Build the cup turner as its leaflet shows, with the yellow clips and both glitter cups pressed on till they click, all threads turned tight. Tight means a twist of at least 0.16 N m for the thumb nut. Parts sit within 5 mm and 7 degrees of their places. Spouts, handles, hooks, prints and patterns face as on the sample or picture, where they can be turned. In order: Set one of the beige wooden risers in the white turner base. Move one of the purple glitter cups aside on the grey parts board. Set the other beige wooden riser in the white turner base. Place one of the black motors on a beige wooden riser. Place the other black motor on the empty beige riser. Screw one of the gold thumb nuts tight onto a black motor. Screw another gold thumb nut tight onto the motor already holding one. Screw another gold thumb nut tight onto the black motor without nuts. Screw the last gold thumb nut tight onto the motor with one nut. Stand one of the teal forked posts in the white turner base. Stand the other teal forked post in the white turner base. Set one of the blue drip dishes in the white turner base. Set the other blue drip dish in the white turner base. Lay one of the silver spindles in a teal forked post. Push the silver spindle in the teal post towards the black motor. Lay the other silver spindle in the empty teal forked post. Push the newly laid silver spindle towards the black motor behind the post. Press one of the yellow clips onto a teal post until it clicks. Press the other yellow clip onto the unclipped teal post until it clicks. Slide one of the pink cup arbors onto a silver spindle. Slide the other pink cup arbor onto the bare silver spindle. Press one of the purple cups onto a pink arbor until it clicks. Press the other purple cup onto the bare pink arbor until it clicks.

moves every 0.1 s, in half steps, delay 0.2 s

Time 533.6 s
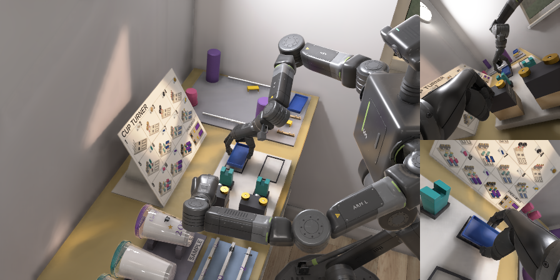C540 R540797592500600500406500534052t515512624i524579625m507580626r490543556l478542551e585728657 L514781524513584553487555417000t521456580i517449625m506457575r490460567l478461560e574746459

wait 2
R498506500501502496500e493496494
R496514499499504494500e492498492 Li499499500
R496514499497502493500
R498512500497502495500
R500508500
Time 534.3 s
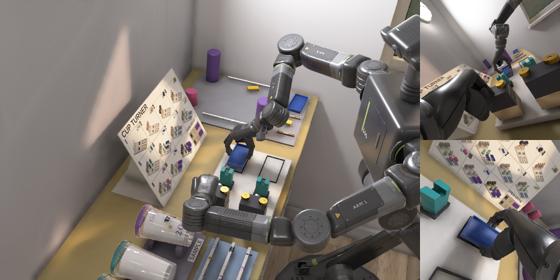C540 R539798592502600501406502535052t515512624i524579625m507580626r490543556l478542551e584727656 L514781524513584553487555417000t521456580i517449625m506457575r490460567l478461560e574746459

R500508500
R497504503
R495502505
R495500505
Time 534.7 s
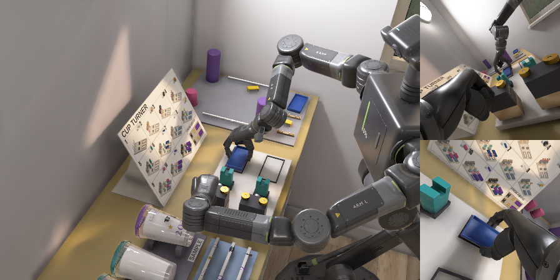C540 R539800592504600499407504536052t515512624i524579625m507580626r490543556l478542551e584728656 L514781524513584553487555417000t521456580i517449625m506457575r490460567l478461560e574746460

R497502503502500500500
R500504502503500503500
R500504500505500505500
R500506498505500505500
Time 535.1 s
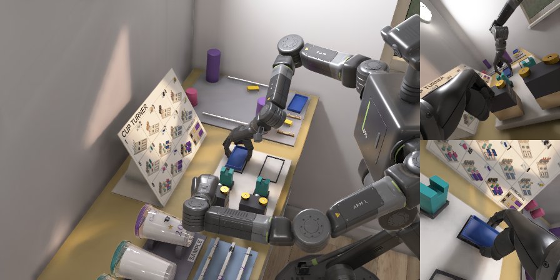C540 R539800592504600500407504536052t515512624i524579625m507580626r490543556l478542551e584728656 L514781524513584553487555417000t521456580i517449625m506457575r490460567l478461560e574746460

R500506498505500505500
Rt502526495i499488498m499487497
R500504498
hold
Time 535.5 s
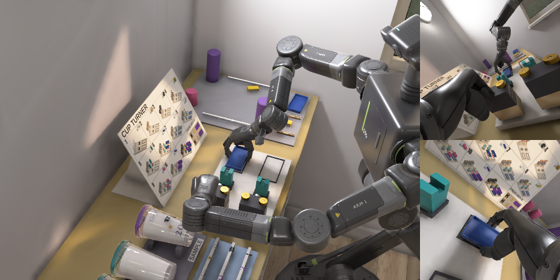C540 R539801593501600503407500536052t515512624i524579625m507579626r490543556l478542551e583729655 L514781524513584553487555417000t521456580i517449625m506457575r490460567l478461560e574746460

hold
Rt501514499i500494500m500493499
Rt500499500i500499500m500499500
Ri500501500m500501500
Rt500499500i500502500m500502500
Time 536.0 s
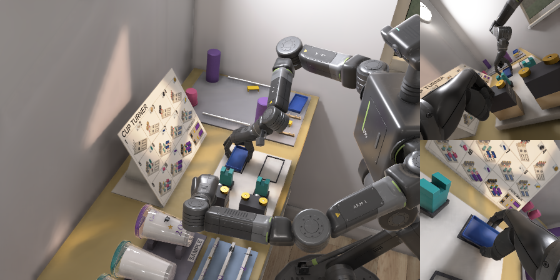C540 R539801592500600503407498536052t515512624i524579625m506580626r490543556l478542551e583729655 L514781524513584553487555417000t521456580i517449625m506457575r490460567l478461560e574746460

Rt500499500i500503500m500503500
Rt500498500i500503500m500504500 Li500499500
Rt501495500i500506500m500508500r500499502l500499503
Rt501496500m500509500r500498506
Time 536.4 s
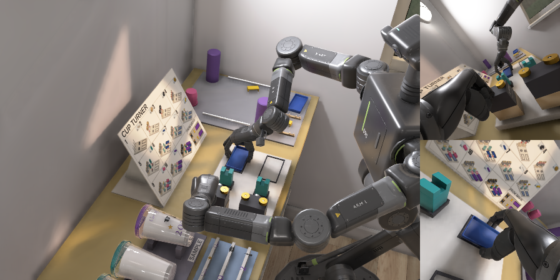C540 R539801592500600503407499536057t514509624i524582625m506581625r490543556l478542551e583729655 L514781524513584553487555417000t521456580i517449625m506457575r490460567l478461560e574746460

Rt500498500m500505500l501498506
Rm500501500r500499503
Rt500501500m500499500r500500502l500500503
Rr500500502l500500502
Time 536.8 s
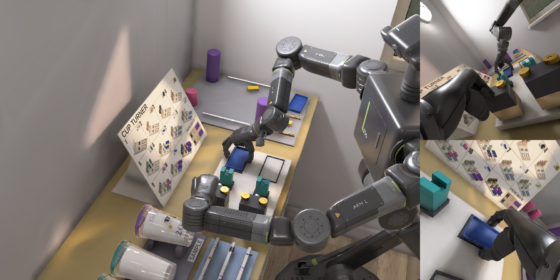C540 R539801592500600503407499536068t515505624i524587625m506589625r490541561l478540554e583730655 L514781524513584553487555417000t521456580i517449625m506457575r490460567l478461560e574746460

Rm500499500l500500502
Rr500500502
Rr500500502
Rr500500502l501500501
hold
Li499499500
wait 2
R498480501t500497500i500503500m500503500
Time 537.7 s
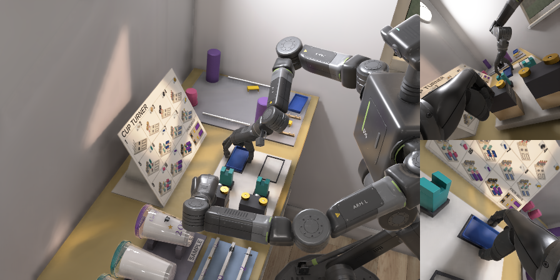C540 R539801592500600503407499536067t515506624i524587625m506588625r490541566l479539560e583729655 L514781524513584553487555417000t521456580i517449625m506457575r490460567l478461560e574746460

R498456501
R498420501t500498500m500502500e504460511
R500398500e504448511
R498384500
R498380500
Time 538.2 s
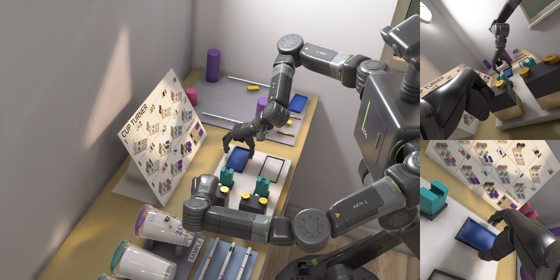C540 R539794593500600503407499536072t515503624i524590626m506590625r490541566l479539560e584726656 L514781524513584553487555417000t521456580i517449625m506457575r490460567l478461560e574746460

R498380500500498498500
R498380500e505444503 Li499498500
R500382502e506446501
R498384508e509446504
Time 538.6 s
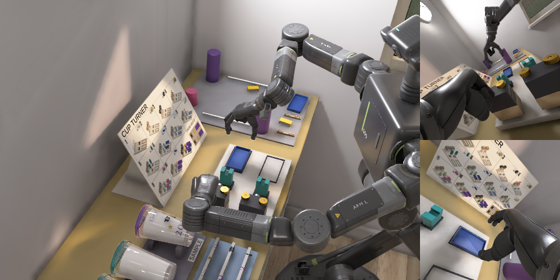C540 R539771593500600503407499535072t515503624i524590625m506590625r490541566l479539560e585716658 L514781524513584553487555417000t521456580i517449625m506457575r490460567l478461560e574746459

R494406536500502498500
R489434567
R488478596500502500500
R491516609498502500500
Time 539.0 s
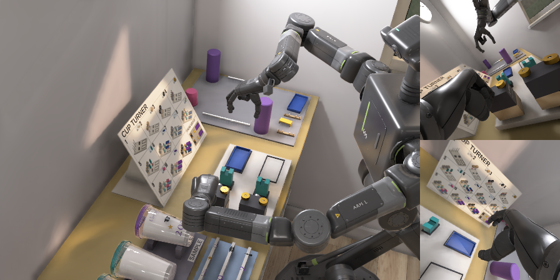C540 R539750594500600503406499535072t515503624i524590625m506590625r490541566l479539560e588707659 L514781524513584553487555417000t521456580i517449625m506457575r490460567l478461560e574746459

R499540613
R507544612500502500500
R520542607500502502500
R531538608
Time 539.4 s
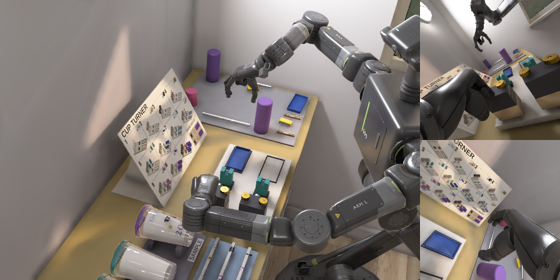C540 R538750614501600502407500536072t515503624i524590625m506590625r490541566l479539560e603710670 L514781524513584553487555417000t521456580i517449625m506457575r490460567l478461560e574746459

R539534606500502500500
R544534604
R549534598500502500500
R556534595
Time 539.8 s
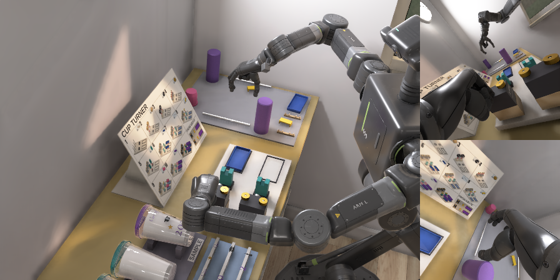C540 R543757635500600502407500537072t515503624i524590625m506590625r490541566l479539560e625715677 L514781524512584553487555417000t521456580i517450625m506457575r490460567l478461560e574746459

R566534589500502500500e618512494
R571534584e616516486
R577534577498502500500
R581536574
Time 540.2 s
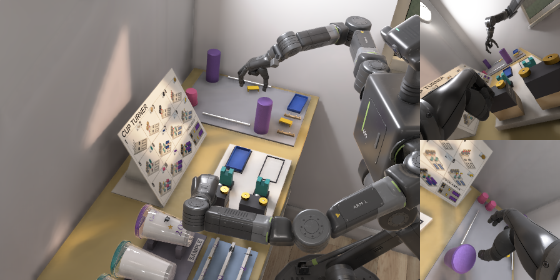C540 R554764654500600502408500538072t515503624i524590625m506590625r490541566l479539560e648717678 L515781524512584553487555417000t521456580i517450625m506457575r490460567l478461560e574746459

R587536567498502500500
R590536564500502500500e607502455
R594538556e604504448
R595542549500502500500e591500445
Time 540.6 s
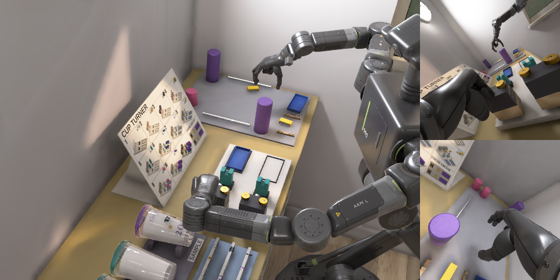C540 R570771668500600501408500539072t515503624i524590625m506590625r490541566l479539560e669719673 L515781524512584553487554417000t521456580i517450625m506457575r490460567l478461560e574746460

R598544537e588496440
R598548529498504500500e580494438 Li499497500
R586560520e564496447
R570572516e534476469
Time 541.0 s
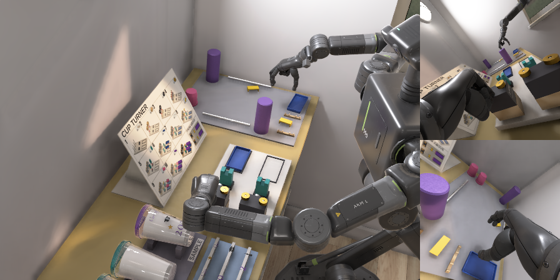C540 R589779679500600501408500540072t515503624i524590625m506590625r490541566l479539560e688719663 L515781524512584553487554417000t521456580i517450625m506457575r490460567l478461560e574746460

R543572510e506472493
R519560504e490480508
R502536499e488496509
Re493498504
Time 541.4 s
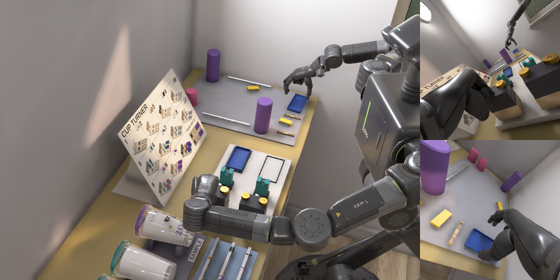C540 R604791682500600500409500542072t515503624i524590625m506590625r490541566l479539560e696715656 L515781524512584553487554417000t521456580i517449625m506457575r490460567l478461560e574746460

hold
hold
hold
hold
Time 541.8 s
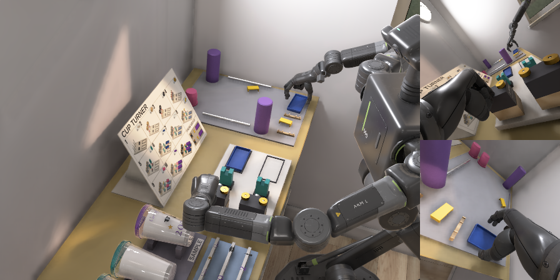C540 R604796682500600500409500541072t515503624i524590625m506590625r490541566l479539560e695714657 L515781524512584553487554417000t521456580i517449625m506457575r490460567l478461560e574746460

hold
R494498499
hold
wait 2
R496516499500502498500
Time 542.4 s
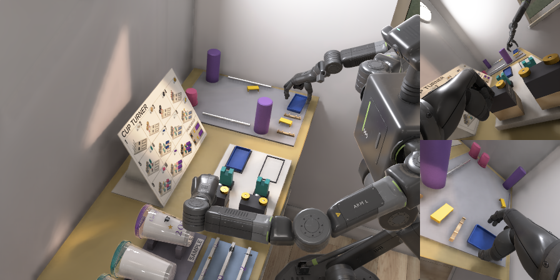C540 R604796682500600500409500541072t515503624i524590625m506590625r490541566l479539560e695714657 L515781524512584553487554417000t521456580i517449625m506457575r490460567l478461560e574746460

R496532499e494514507
R496544499e485514513
R498540500e492512508
R498528500e497512503
Re500508500
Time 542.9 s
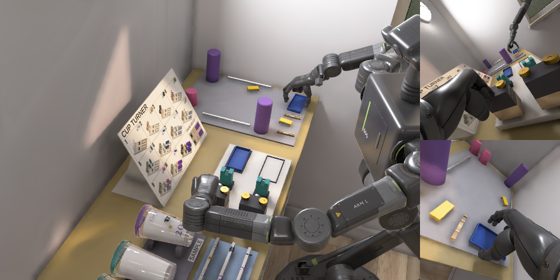C540 R604801682501600500409501542072t515503624i524590625m506590625r490541566l479539560e693717659 L515781524512584553487554417000t521456580i517449625m506457575r490460567l478461560e574746460

hold
Rt500502500i500498500m500497500
Rt500508500i500492500m500492500
Rt500512500i500488500m500488500
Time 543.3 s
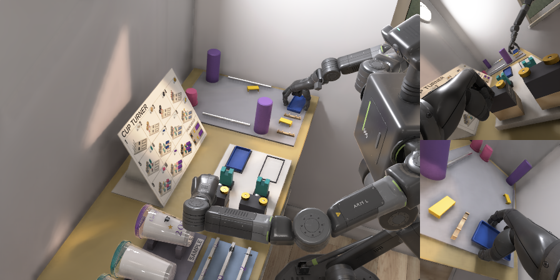C540 R604804682501600500409500542072t515503624i524590625m506590625r490541566l479539560e692718659 L515781524512584553487554417000t521456580i517449625m506457575r490460567l478461560e574746460

Rt500511500i500489500m500490500
Rt501510499i499496499m500495499r500500499l500500499
Rt502525496i499491499m500490498r500500497l500500497
Rt503540489i498483497m500483495
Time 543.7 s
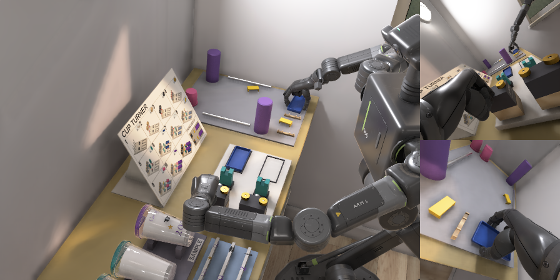C540 R604804682501600500409500542055t515511625i524580626m506581625r490541566l479539560e692718659 L515781524512584553487554417000t521456580i517449625m506457575r490460567l478461560e574746460

Rt503541489i498480497m500481495r500500497
Rt503542487i498476496m499477494r500500497l501500498
Rt503541488l501501498
Rt503538489i499479496m499479494r500500497l501501498
Rt502533492i499483498m500483496l500500498
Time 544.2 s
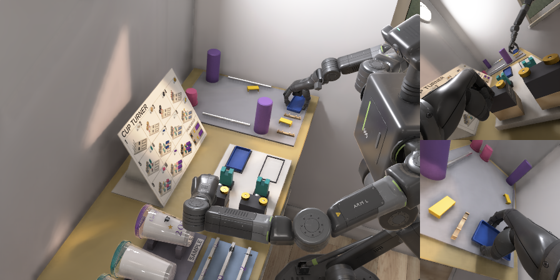C540 R604804682501600500409500542051t515514624i523580625m506580625r490540561l479540556e692718659 L515781524512584553487554417000t521456580i517449625m506457575r490460567l478461560e574746460

Rt501527494i499487498m500487497r500501497l500500498
Rt501522496i499490499m500489498l500500498
R497488497t500516498i500492499m500492498r500501498l500501498
R497466497t501515498i500493499r500501498
R499434498t501517498i500492499l500501499
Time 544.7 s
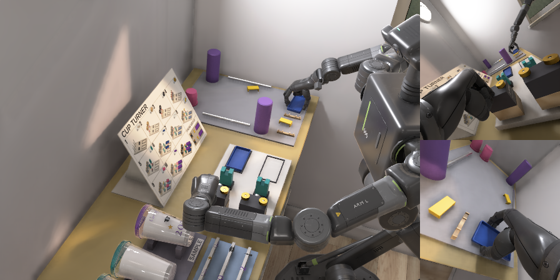C540 R604804682501600500409500542052t515513624i524580625m506580625r490541558l479540553e693718659 L515781524512584553487554417000t521456580i517449625m506457575r490460567l478461560e574746460

R498406500t501523497i499490499m500489498r499501499l500501499
R498388500t502532493i499485498m499484496r499501499
R496378499t503536491i498483497m499483495e513416472
R497378497m499482495
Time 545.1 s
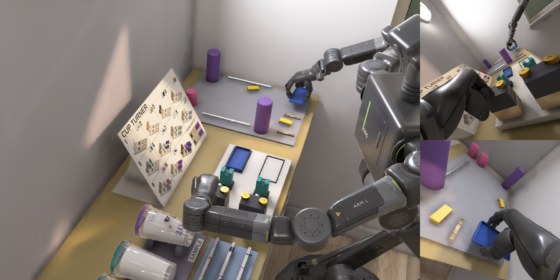C540 R604791682501600500409500542053t515513624i524580625m506580625r490542556l478542551e693710658 L515781524512584553487554417000t521456580i517450625m506457575r490460567l478461560e574746460

R496376499t503534492
R496378499t503533493m500483496e516452465
R492378498t502530493i499485498m500485496e524500475
R471398493t502528494i499487498m500486496e508520500
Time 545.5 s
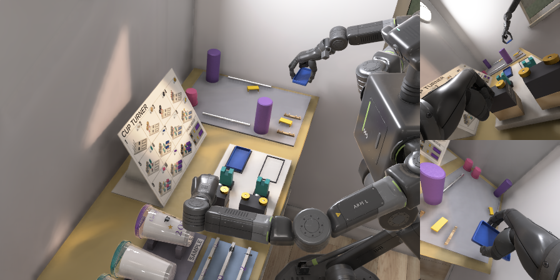C540 R604768683501600500409500542052t515513625i523580625m506580625r490543556l478542551e696694653 L515781524512584553487554417000t521456580i517449625m506457575r490460567l478461560e574746460

R436432485500498500500t502525495i499488499m500487497e472512534
R405474476t502524496i499489499m500488498e435492559
R388504468500496500500t501523496m500489498e416492569
R387522455e408500569
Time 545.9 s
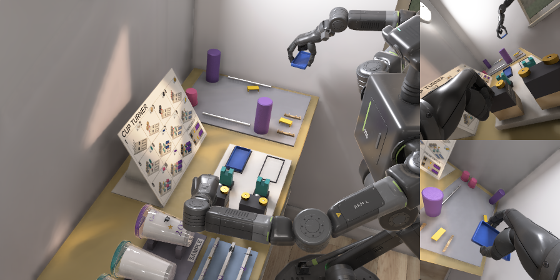C540 R597751681500600500409500541052t515513624i524580625m506580625r490543556l478542551e696694652 L515781524512584553487554417000t521456580i517449625m506457575r490460567l478461560e574746460

R392524442e405510564
R396520433500498500500t502525496i499488499m500487497
R399516430t502527494i499486498m499486496
R403516422502498500500t502529494i499485498m499485496
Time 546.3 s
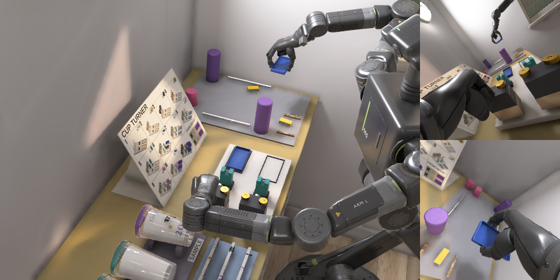C540 R577754672501600500408501540052t515513624i524580625m506581625r490543556l478542551e678694665 L515781524512584553487554417000t521456580i517450625m506457575r490460567l478461560e574746460

R408516417502498500500t502530494
R414516408t502531493i499485498m500484496
R424514402500498500500
R434512396t502530494m500485496
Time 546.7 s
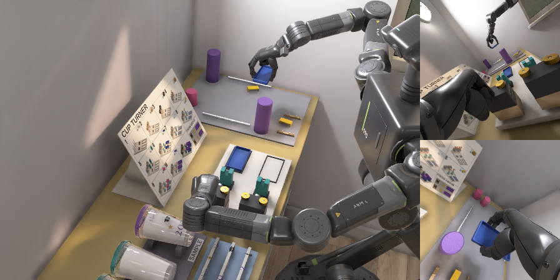C540 R559757657501600501408501539052t515513624i524580625m506580625r490543556l478542551e657700675 L515781524512584553487554417000t521456580i517450625m506457575r490460567l478461560e574746460

R441512390500498500500
R448512387t502528494i499486498m500486496
R453512384500498500500t502527495i499487498m500486497
R459512384t502526495m500487497e373568464
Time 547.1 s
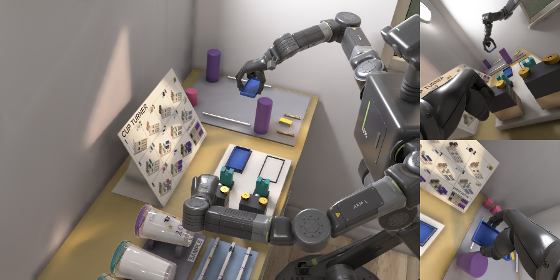C540 R547760637501600500408501538052t515513624i524580625m506580625r490543556l478542551e634713678 L515781524512584553487554417000t521456580i517450625m506457575r490460567l478461560e574746459

R464512381500498500500t502525495i499488498 Li499497500
R478512382
R497514380500496500500t502525496
R522516386
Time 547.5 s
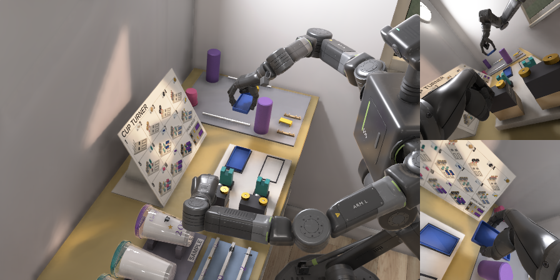C540 R540762615501600500407500537052t515513624i524580625m507580625r490543556l478542551e609727672 L514781524512584553487554417000t521456580i517449625m506457575r490460567l478461560e574746459

R545518393t502527495e424534437
R565518404500498500500e433510443 Li500497500
R580518412t502529494i499487498m499486496e436488450
R581526424t502530494i499486498m499485496e439476451
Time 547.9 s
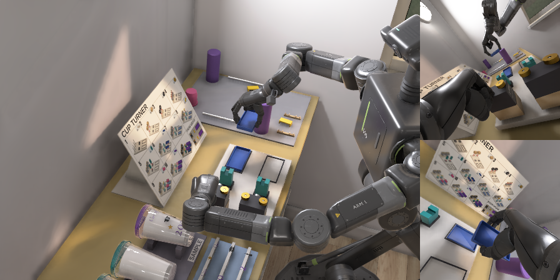C540 R545766594500600500407500536052t515513624i524580625m507580625r490543556l478542551e592736660 L514781524513584553487555417000t521456580i517449625m506457575r490460567l478461560e574746459

R569536440500498498500e447478453
R542530462e464486467 Li499498500
hold
R500502498499500498500
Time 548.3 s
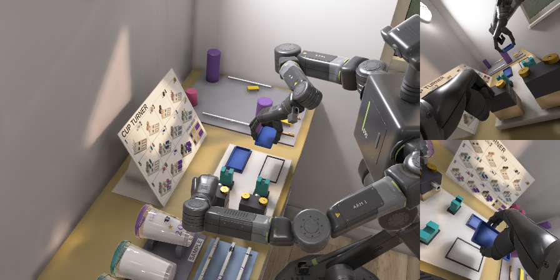C540 R560771580500600501406500535052t515513624i524580625m506580625r490543556l478542551e580733650 L514781524513584553487555417000t521456580i517448626m506457575r490460567l478461560e574746460

Li500499500
hold
hold
hold
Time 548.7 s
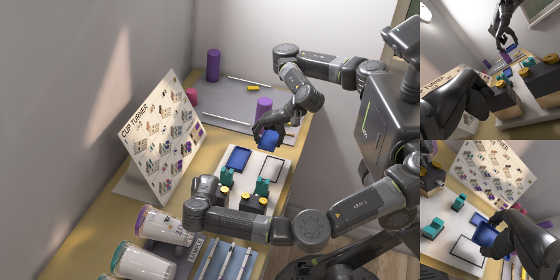C540 R561772579501600500406500534052t515513624i524580625m506580625r490543556l478542551e578732648 L514781524513584553487555417000t521456580i517449625m506457575r490460567l478461560e574746459

R498500501
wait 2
R498500501
Li500499500
hold
R500502500
R502516499e499496498
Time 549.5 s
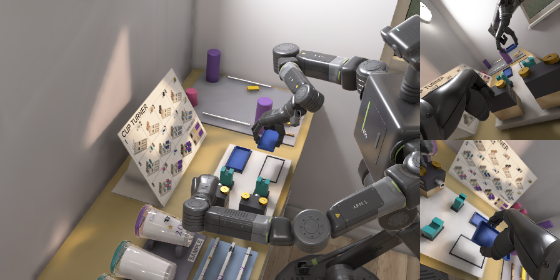C540 R561772580501600500406501534052t515513624i524580625m506580625r490543556l478542551e578732649 L514781524513584553487555417000t521456580i517449625m506457575r490460567l478461560e574746459

R505532495e495494495
R508546492e493494494
R510552492e492500490
R512556493e496512491
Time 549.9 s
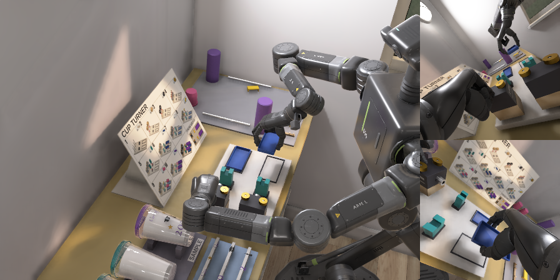C540 R562776579501600501406501534052t515513624i524580625m506580625r490543556l478542551e578732649 L514781524513584553487555417000t521456580i517449625m506457575r490460567l478461560e574746460

R512558493e498526489
R512558491e501534488 Li499500499
R512558491e501536488
R510552492
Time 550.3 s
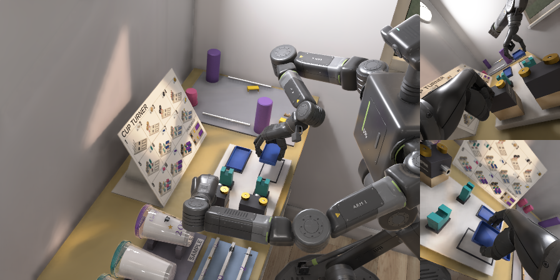C540 R564787577501600501406501534052t515513624i524580625m506580625r490543556l478542551e577733647 L514781524513584553487555417000t521456580i517449625m506457575r490460567l478461560e574746460

R508544494
R503526497
Li499499500
hold
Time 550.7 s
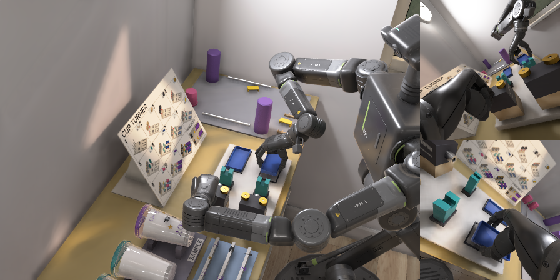C540 R566796576501600501406501534052t515513624i524580625m506580625r490543556l478542551e578740645 L514781524513584553487555417000t521456580i517449625m506457575r490460567l478461560e574746460

hold
R499508498499500496500
R497514495496500491500
R495516495496500491500t503530494
R496512499495500495500
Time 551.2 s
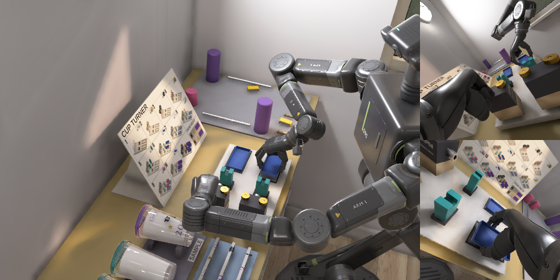C540 R567798576502600500406502534052t515513624i524580625m506580625r490543556l478542551e578741644 L514781524513584553487555417000t521456580i517449625m506457575r490460567l478461560e574746460

R498508500
R498506501
R498504501
R497502505
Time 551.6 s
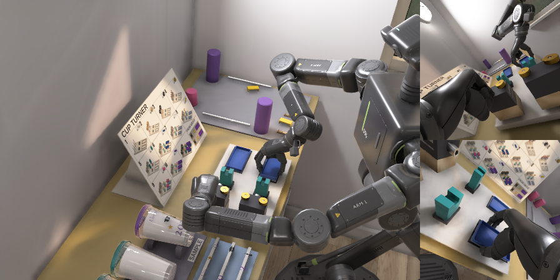C540 R566800575506600497406506534052t515513624i524580625m506580625r490543556l478542551e579741645 L514781524513584553487555417000t521456580i517449625m506457575r490460567l478461560e574746460

R497500505
R495502505502500500500
R498504501505500503500
R498506500507500506500
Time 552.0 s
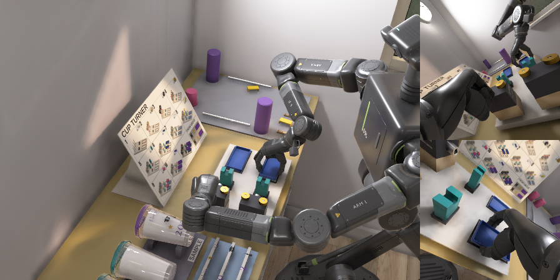C540 R566800576505600497406506534052t515513624i524580625m506580625r490543556l478542551e579741646 L514781524513584553487555417000t521456580i517449625m506457575r490460567l478461560e574746460

R500508498
R500508498503500503500
R500508498
hold
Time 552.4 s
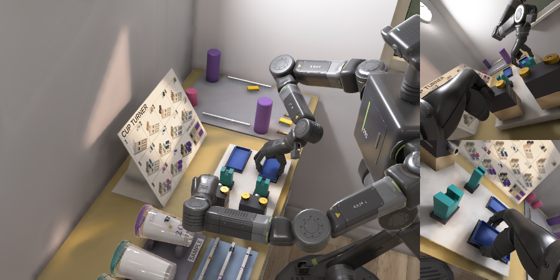C540 R566801576502600501406502534052t515512624i524580625m506580625r490543556l478542551e578742644 L514781524512584553487555417000t521456580i517449625m506457575r490460567l478461560e574746460

R500506500500500498500
hold
hold
R500498500
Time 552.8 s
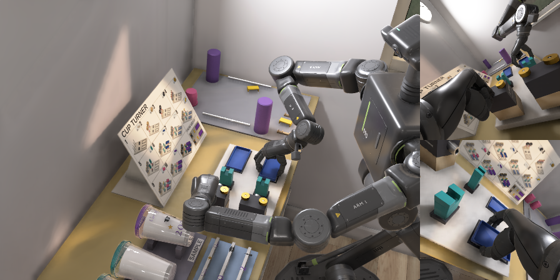C540 R566801576501600502406500534052t515512624i524580625m506580624r490543556l478542551e578743643 L514781524512584553487555417000t521456580i517449625m506457575r490460567l478461560e574746460

R500490500
R500482500e494486501
R498480500
R498486500500500498500
